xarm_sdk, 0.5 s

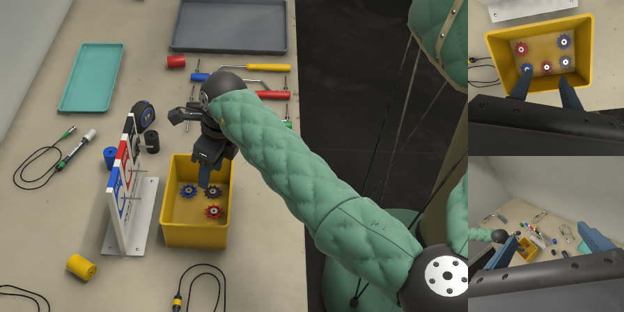R 622 -269 1368, 74 53 -40, 57 -82 -3, 110. L 671 123 931, 14 -4 -99, -60 -80 -5, 49. Camera 782 883 1762, -15 -69 -71, -98 21 0
right.set_servo_cartesian([621.9, -269.3, 1368.3, -175.9, -66.4, 31.2])
right.set_gripper_position(850)
left.set_servo_cartesian([670.6, 123.3, 931.3, -177.0, -8.0, -37.0])
left.set_gripper_position(379)

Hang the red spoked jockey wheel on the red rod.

right.set_servo_cartesian([622.0, -269.3, 1368.2, -176.1, -66.4, 31.4])
left.set_servo_cartesian([664.5, 126.8, 917.9, -179.6, -0.2, -39.5])
